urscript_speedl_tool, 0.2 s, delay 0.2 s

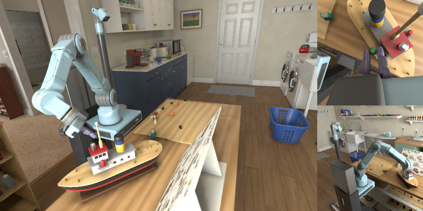R -273 346 593, 66 75 8, 12 0 -99, 13. Base. Camera 1390, -2 39 92, 100 6 0

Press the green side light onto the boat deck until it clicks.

speedl(in_tool([-0.037, 0.006, 0.031, 0.00, 0.00, 0.00]), a=5)
rq_move(255)
set_base([0.000, 0.000, 0.00])
